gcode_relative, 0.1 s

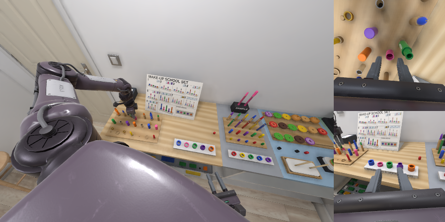R 302 -102 143, 71 67 -22, 69 -73 0, 33. L 385 525 71, -1 -1 -100, 74 67 -1, 34. Base. Head 34 53. Camera 116 43 770, 50 33 -80, 55 -83 0

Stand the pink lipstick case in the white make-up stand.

T2 G91 G1 X-0.3 Y-0.5 Z-2.6 A-0.1 B-0.3 C-0.3 S33.8
